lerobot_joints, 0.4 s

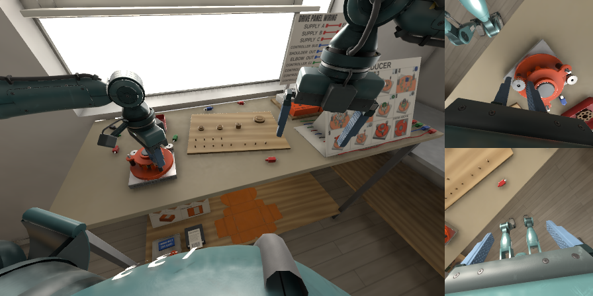R joints 115 30 -92 101 -66 96 -107, 408 -86 219, 0 0 -100, 0 -100 0, 110. L joints 114 70 -113 124 97 -85 25, 368 288 82, 0 0 -100, 45 89 0, 32. Torso joints 392. Base. Camera 109 21 425, 71 19 -68, 26 -97 0
{"right_j1.pos": 115.5, "right_j2.pos": 29.6, "right_j3.pos": -91.7, "right_j4.pos": 101.4, "right_j5.pos": -66.0, "right_j6.pos": 96.2, "right_j7.pos": -107.1, "right_grip.pos": 100, "left_j1.pos": 114.5, "left_j2.pos": 69.5, "left_j3.pos": -113.1, "left_j4.pos": 123.5, "left_j5.pos": 96.9, "left_j6.pos": -85.1, "left_j7.pos": 25.2, "left_grip.pos": 29, "t1.pos": 391.7, "forward.pos": 0.0, "left.pos": 0.0, "turn_left.pos": 0.0}

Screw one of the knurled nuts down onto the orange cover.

{"right_j1.pos": 115.5, "right_j2.pos": 29.6, "right_j3.pos": -91.6, "right_j4.pos": 101.4, "right_j5.pos": -66.0, "right_j6.pos": 96.2, "right_j7.pos": -107.1, "right_grip.pos": 100, "left_j1.pos": 116.0, "left_j2.pos": 69.0, "left_j3.pos": -114.9, "left_j4.pos": 123.4, "left_j5.pos": 97.4, "left_j6.pos": -84.7, "left_j7.pos": 75.5, "left_grip.pos": 29, "t1.pos": 391.6, "forward.pos": 0.0, "left.pos": 0.0, "turn_left.pos": 0.0}
